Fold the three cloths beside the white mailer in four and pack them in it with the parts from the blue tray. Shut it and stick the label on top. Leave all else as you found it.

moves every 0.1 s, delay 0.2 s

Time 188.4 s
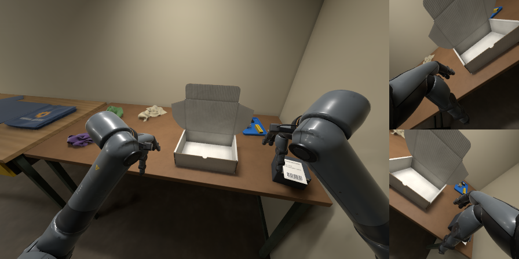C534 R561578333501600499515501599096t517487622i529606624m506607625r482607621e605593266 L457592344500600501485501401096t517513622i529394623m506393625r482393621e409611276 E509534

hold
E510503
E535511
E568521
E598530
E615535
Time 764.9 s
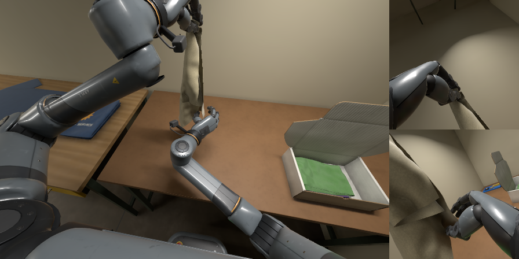C549 R509601365493526596596475514033t517522624i526572624m506571624r485572621e551618259 L500521366541558571471582450000t516466624i524451624m506448627r487452621e400564302 E509549

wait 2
Rt500501500m500499500r500499500
Rt500505500i500496500m500495500r500495500
hold
Rt500505500i500496500m500495500r500495500
Rt500504500i500496500m500495500r500495500
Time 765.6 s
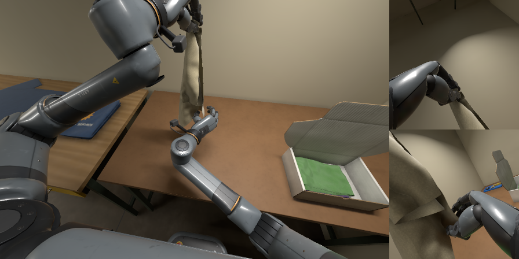C549 R508601366493526596596475514025t517526624i525568624m506567624r486567621e550618259 L500521366541558571471582450000t516466624i524451624m506448627r487452621e400564302 E509549

Rt500504500i500496500m500495500r500495500
Rt500504500i500496500m500495500r500495500
Rt500504500i500496500m500495500r500495500
Rt500504500i500496500m500495500r500495500
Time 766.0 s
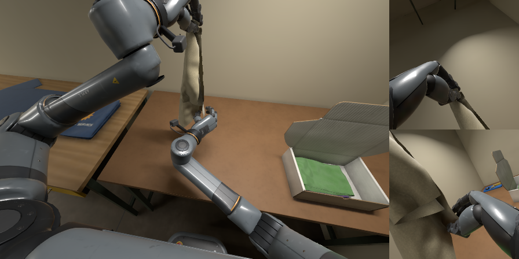C549 R508601366493526596596475514015t517531624i525564624m506561624r486561621e550618259 L500521366541558571471582450000t516466624i524451624m506448627r487452621e400564302 E509549

Rt500505500i500496500m500495500r500495500
Rt500505500i500496500m500495500r500495500
Rt500505500i500496500m500495500r500495500
Rt500505500i500495500m500495500r500495500
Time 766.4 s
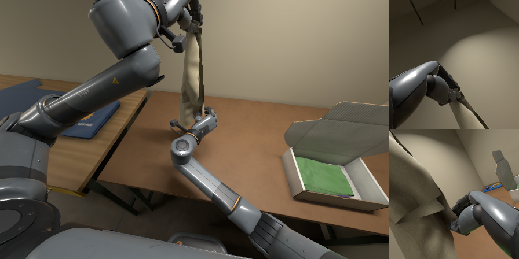C549 R508601366493526596596475514005t517536624i525559625m506555625r487556621e550618259 L500521366541558571471582450000t516466624i524451624m506448627r487452621e400564302 E509549

Rt500505500i500495500m500495500r500495500
Rt500505500i500495500m500495500r500495500
Rt500506500i500495500
Rt500507499i499494499
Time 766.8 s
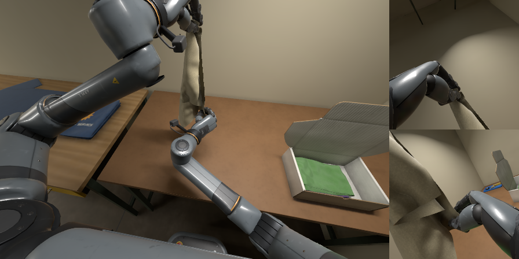C549 R508601366493526596596475514000t517539624i524554625m506551626r487549621e550618259 L500521366541558571471582450000t516466624i524451624m506448627r487452621e400564302 E509549

Ri500497499
Rt501513495i499493497m500494497
Rt502519493i499490496m500493496
Rt502521492i499488496m500492496
